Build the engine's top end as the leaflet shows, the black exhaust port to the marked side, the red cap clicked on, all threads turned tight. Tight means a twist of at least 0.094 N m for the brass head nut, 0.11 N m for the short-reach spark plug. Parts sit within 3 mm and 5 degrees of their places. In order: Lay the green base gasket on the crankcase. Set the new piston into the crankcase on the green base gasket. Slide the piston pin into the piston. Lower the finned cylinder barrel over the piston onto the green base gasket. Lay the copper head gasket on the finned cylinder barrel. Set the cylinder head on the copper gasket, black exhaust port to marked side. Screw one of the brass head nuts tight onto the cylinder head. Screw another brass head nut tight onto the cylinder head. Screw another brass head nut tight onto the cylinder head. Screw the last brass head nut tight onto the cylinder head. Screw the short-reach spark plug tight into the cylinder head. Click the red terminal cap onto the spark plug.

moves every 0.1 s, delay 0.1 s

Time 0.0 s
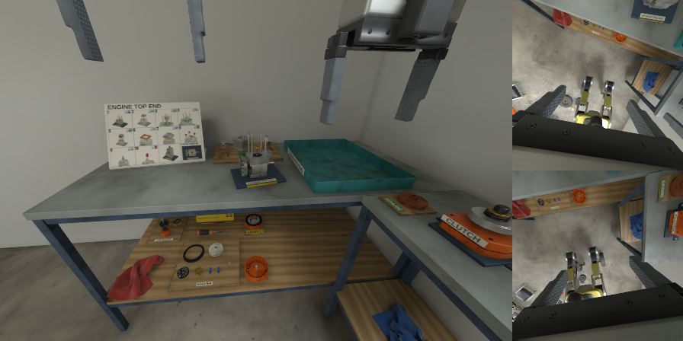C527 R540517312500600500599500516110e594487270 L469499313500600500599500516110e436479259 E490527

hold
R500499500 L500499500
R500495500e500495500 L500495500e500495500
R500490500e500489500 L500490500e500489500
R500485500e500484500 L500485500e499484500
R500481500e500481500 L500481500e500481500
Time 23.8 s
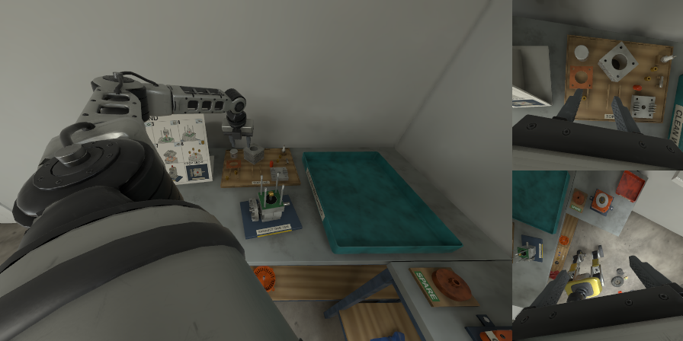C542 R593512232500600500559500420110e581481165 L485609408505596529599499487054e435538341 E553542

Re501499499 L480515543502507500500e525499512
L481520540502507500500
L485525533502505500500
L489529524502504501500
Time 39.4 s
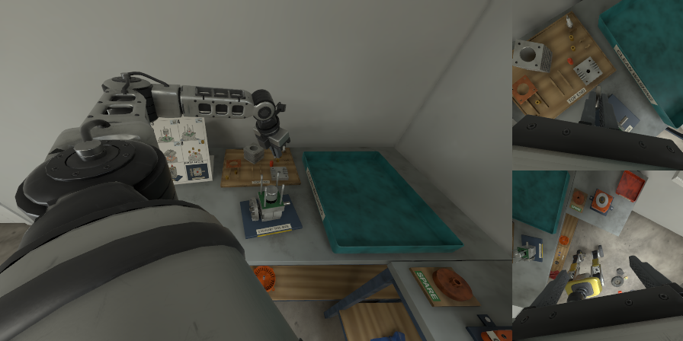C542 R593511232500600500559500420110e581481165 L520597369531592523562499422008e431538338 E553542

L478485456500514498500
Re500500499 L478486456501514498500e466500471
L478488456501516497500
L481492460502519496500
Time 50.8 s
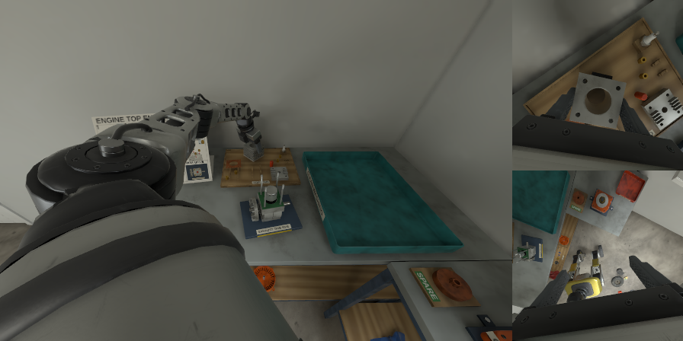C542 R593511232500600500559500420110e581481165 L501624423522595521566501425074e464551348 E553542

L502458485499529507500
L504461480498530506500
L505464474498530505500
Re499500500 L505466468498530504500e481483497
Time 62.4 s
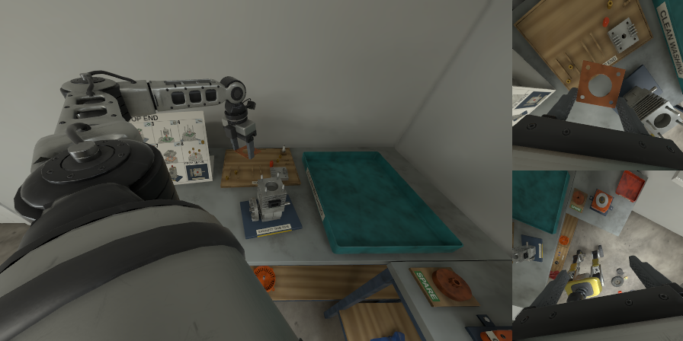C542 R594511232500600500559500420110e581481165 L493596373510599504568496427071e426537335 E553542

L524484453501517498500e500501500
L524486453501518499500e504499503
L524489453501520499500
L521495458502522499500
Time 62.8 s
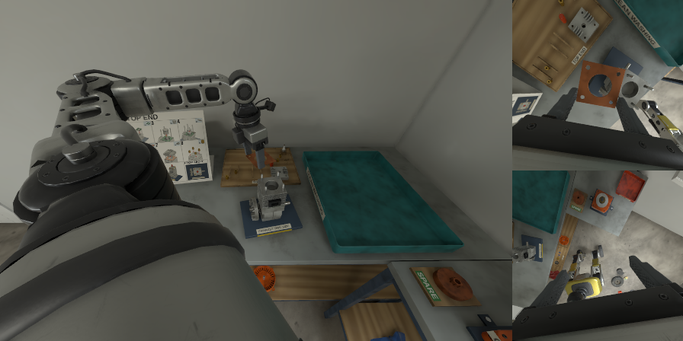C542 R593510232500600500559500420110e581480166 L504588350513599504541498409071e426537335 E553542

L518501465502522498500
L512507477501515498500
L506511488501507499500
hold
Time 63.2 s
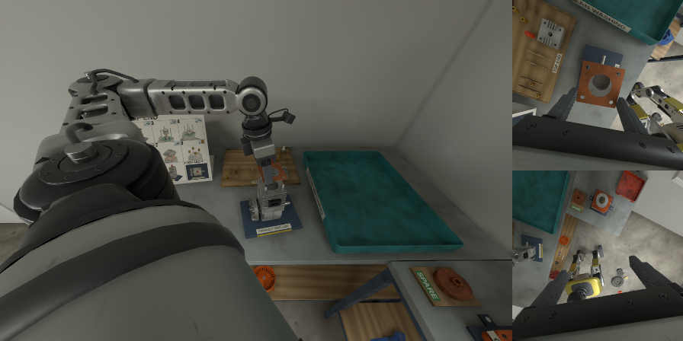C542 R593511232500600500559500420110e581480166 L509590339516599503520500402071e428537336 E553542

L501502499
hold
hold
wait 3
L498505500499501501500
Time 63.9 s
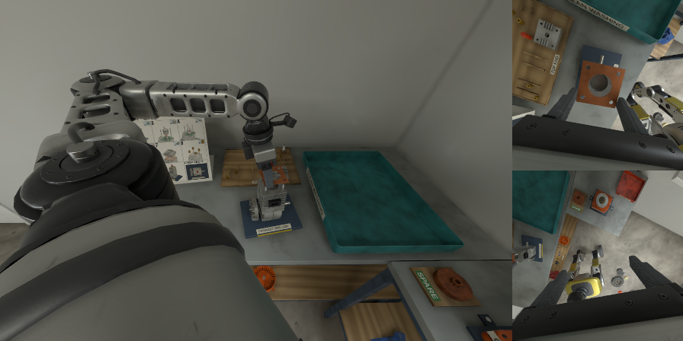C542 R593511232500600500559500420110e581480166 L510591338516599503519500402071e429537337 E553542

L497509499499502501500
L498510499
L499509499
L500510500
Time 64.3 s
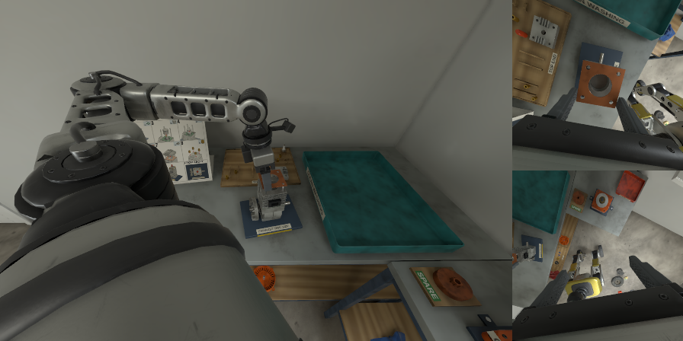C542 R593511232500600500559500420110e581480166 L509595338515599502517499401071e428537337 E553542

L499512500
L499512500
L499510500
L499506500
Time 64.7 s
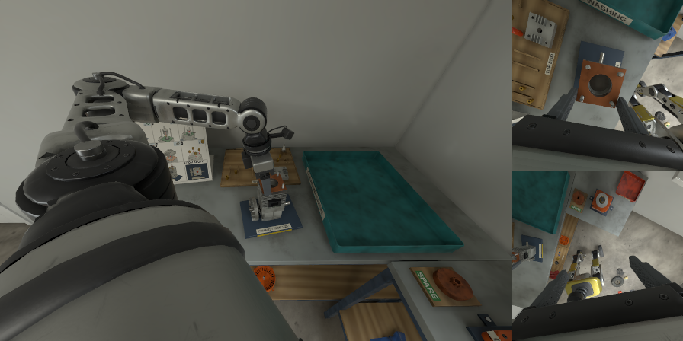C542 R593511232500600500559500420110e581480166 L509600338515599502517499401071e429537337 E553542

hold
hold
hold
L499500500500500501512
hold
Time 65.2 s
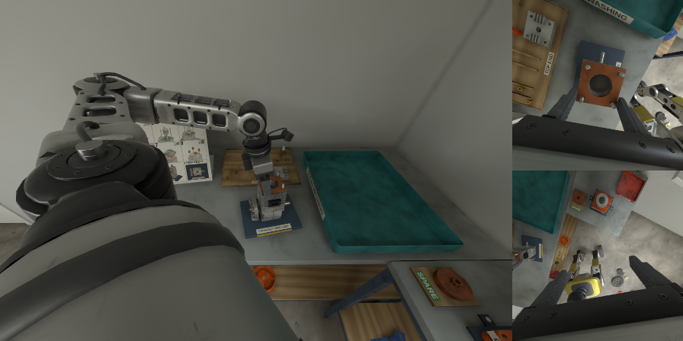C542 R593511232500600500559500420110e581480166 L509601338515599502517499401072e429537337 E553542

L500500500
hold
L501494500499499500500
L500484500
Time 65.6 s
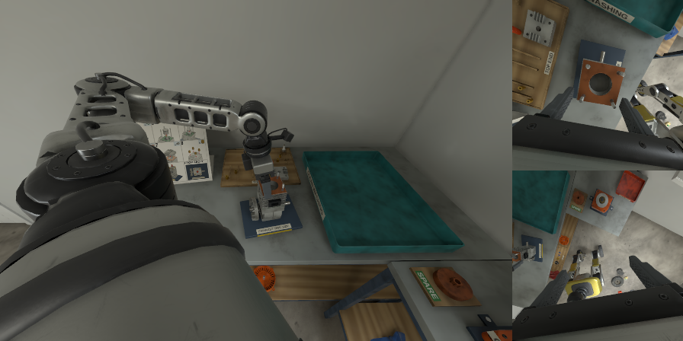C542 R593511232500600500559500420110e581480166 L509600338514599502517499402083e429537337 E553542

L501476503499491501500
L503472508497477502500
L507476518496468503503
L511484530495465503500
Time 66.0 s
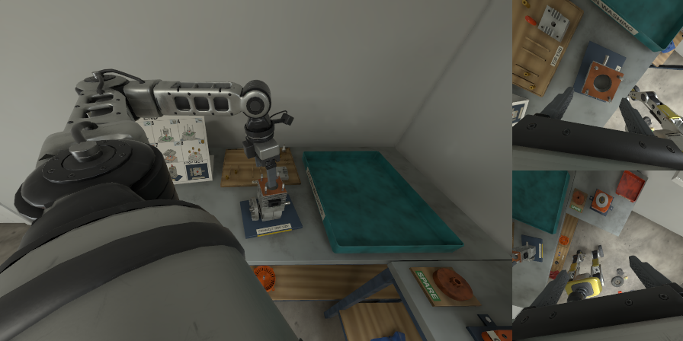C542 R593511232500600500559500420110e581480166 L510590341512599502540497408084e430537338 E553542

L515495539496467503500
L517504544497470503500
L517511546498473502500
L516515546499475502500e528501512
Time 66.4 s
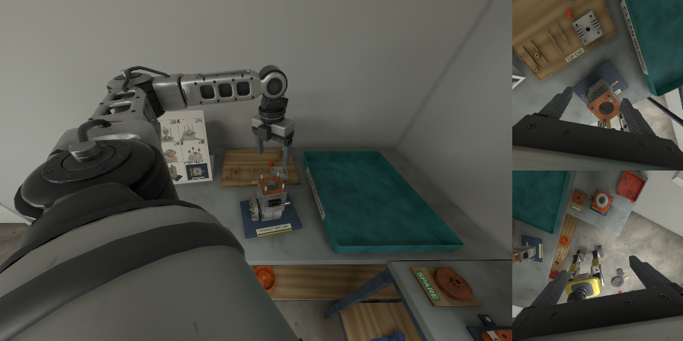C542 R593511232500600500559500420110e581480166 L517588358507600500579495439086e440537343 E553542

L516519544499475503500e530501510
L516523542499473503500
L515529539500471503500
L513534536500470503500
